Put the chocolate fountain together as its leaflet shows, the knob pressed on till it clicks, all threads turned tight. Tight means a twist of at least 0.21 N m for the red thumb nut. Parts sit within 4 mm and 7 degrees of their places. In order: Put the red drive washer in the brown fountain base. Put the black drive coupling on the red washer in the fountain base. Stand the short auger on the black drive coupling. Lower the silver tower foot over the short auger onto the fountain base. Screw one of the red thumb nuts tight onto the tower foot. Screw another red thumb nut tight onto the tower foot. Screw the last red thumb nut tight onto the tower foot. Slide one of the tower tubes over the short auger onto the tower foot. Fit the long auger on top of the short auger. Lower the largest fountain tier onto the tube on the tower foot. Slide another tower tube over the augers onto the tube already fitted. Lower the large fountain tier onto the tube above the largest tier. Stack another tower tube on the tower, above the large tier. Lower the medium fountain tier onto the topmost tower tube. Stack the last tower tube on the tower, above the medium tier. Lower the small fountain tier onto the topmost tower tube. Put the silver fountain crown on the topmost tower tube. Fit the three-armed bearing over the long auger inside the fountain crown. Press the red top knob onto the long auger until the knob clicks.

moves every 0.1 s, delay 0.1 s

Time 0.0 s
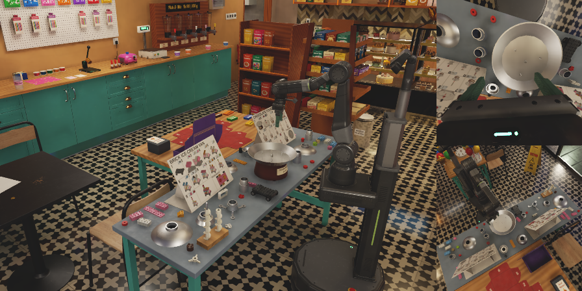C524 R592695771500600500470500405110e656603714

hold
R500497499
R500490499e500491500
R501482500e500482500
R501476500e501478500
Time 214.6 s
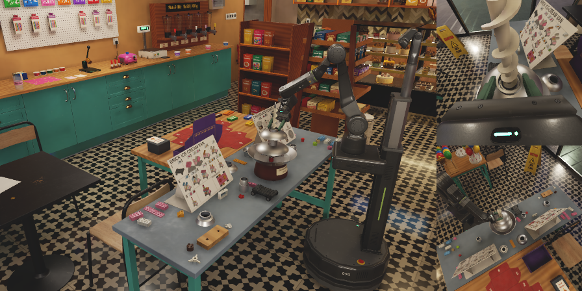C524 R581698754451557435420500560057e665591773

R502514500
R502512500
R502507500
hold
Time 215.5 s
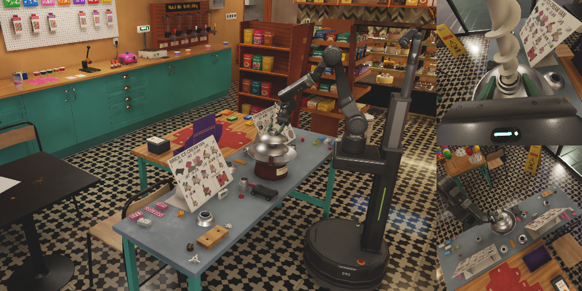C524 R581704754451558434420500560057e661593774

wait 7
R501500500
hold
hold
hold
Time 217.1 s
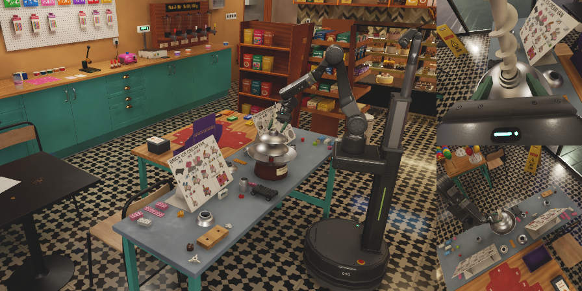C524 R585701759451558435420501560074e666591775

R535487543
R537501545501499500500
R537516545
R534526545
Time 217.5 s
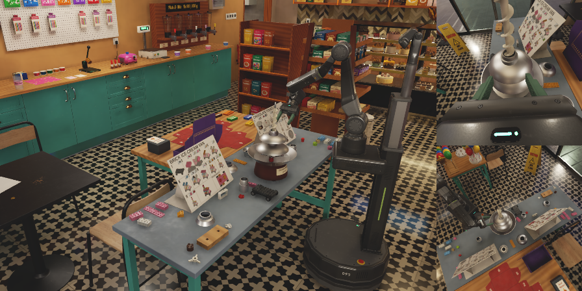C524 R599696777451558435420500560070e675588780

R532532545500500500500
R530536543
R529538542500500500500
R527540541
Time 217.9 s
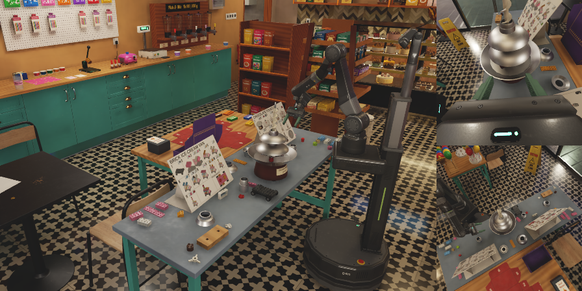C524 R615711799451557434420500560070e670596802

R525542539
R522544538
R521545536
R518542531
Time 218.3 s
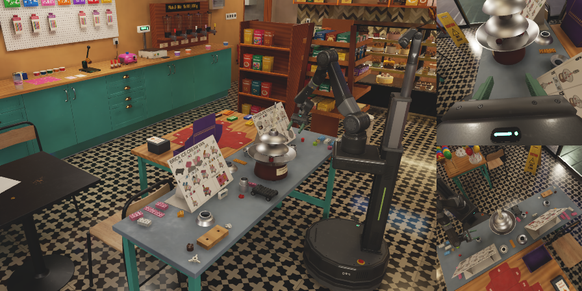C524 R625727814451557434420500560070e667607819

R514536525501501500500
R509526517
R506516510
R503507503
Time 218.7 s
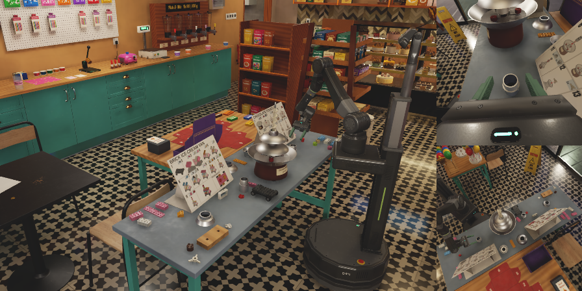C524 R631743826450557435420499560070e666620834

R501501500500500500500
hold
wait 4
R500499498
hold
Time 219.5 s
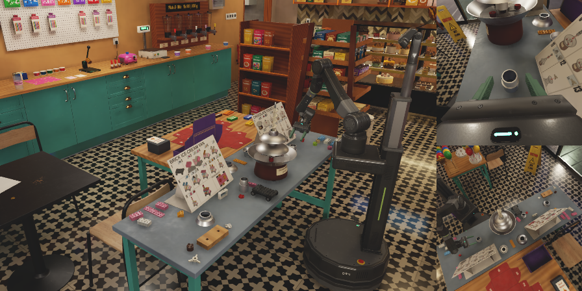C524 R632745827450557435420500560070e666622836

hold
hold
R498502496
R496506492
R493512488
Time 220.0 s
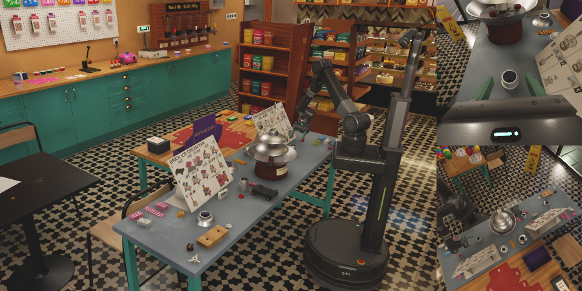C524 R631745827450557435420500560070e665622836

R491517486
R492521488
R495521492
R498518496
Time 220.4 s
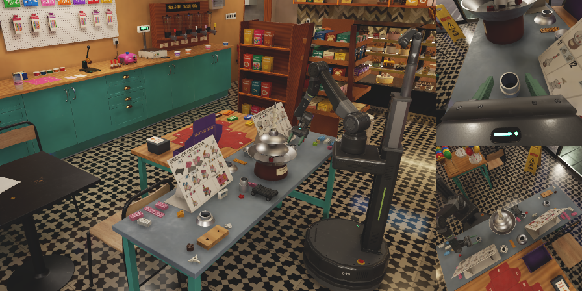C524 R627754821451557435420500560070e659630838

R500512498
R501505498
R501501498
hold
